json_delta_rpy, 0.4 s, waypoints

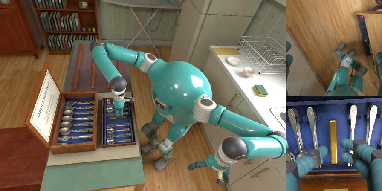R 409 -92 86, 1 -1 -100, 50 87 0, 19, tips 0 -19 146, 12 17 147, -12 17 147. L 319 440 186, -1 0 -100, 57 -82 -1, 126, tips 0 75 145, 12 -74 147, -12 -74 147. Base. Camera 747 426 914, -48 -48 -73, -77 63 10

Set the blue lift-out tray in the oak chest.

{"right": {"position": {"x": 3.5, "y": -3.5, "z": -34.3}, "rotation": {"roll": 0.0, "pitch": -0.1, "yaw": -0.5}, "grip": 0.19, "thumb": {"thumb_x": 0.0, "thumb_y": -2.4, "thumb_z": 0.0}, "index": {"index_x": 0.0, "index_y": 2.5, "index_z": 0.0}, "middle": {"middle_x": 0.0, "middle_y": 2.5, "middle_z": 0.0}}, "left": {"position": {"x": -0.1, "y": -0.2, "z": 0.3}}, "base": {"forward": 0.0, "left": 0.1, "turn_left": 0.0}}
